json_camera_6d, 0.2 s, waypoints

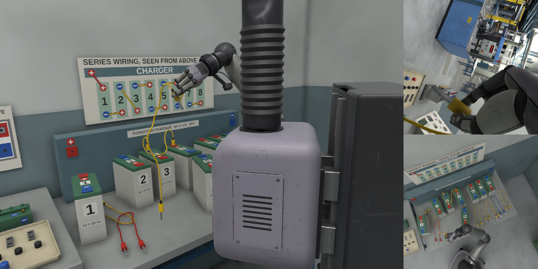R -72 -114 800, -78 60 21, -15 15 -98, 5, tips 14 26 104, 13 49 106, 5 38 52, -8 36 47. Base. Camera 503, -4 -97 -22
{"arm": {"position": [-0.072, -0.114, 0.800], "rotation": [0.614, 0.789, 0.029, -0.148, 0.151, -0.977], "gripper": 0.005, "thumb": [0.014, 0.026, 0.104], "index": [0.013, 0.049, 0.106], "middle": [0.005, 0.038, 0.052], "ring": [-0.008, 0.036, 0.047]}, "base": [0.000, 0.000, 0.000]}

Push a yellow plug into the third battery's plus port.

{"arm": {"position": [-0.068, -0.073, 0.812], "rotation": [0.619, 0.784, 0.046, -0.117, 0.150, -0.982], "gripper": 0.000, "thumb": [0.013, 0.036, 0.101], "index": [0.015, 0.039, 0.102], "middle": [0.005, 0.038, 0.052], "ring": [-0.008, 0.036, 0.047]}, "base": [0.000, 0.000, 0.000]}
